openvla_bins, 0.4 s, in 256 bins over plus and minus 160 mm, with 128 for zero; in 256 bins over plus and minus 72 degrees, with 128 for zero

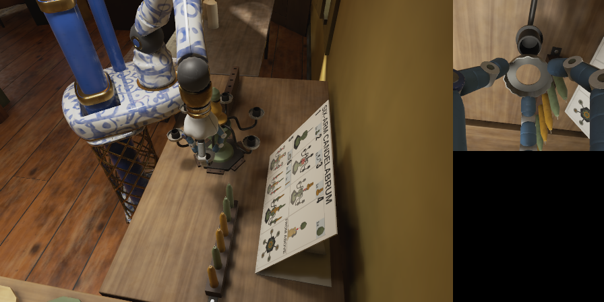R -59 5 829, 5 68 73, 86 34 -38, 46, tips 0 -32 146, 27 16 146, -27 16 146. Base. Camera 1551, -5 -69 -72

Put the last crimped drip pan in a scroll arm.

128 123 133 129 128 128 57 128 128 128 128 128 128 128 128 128 128 128 128
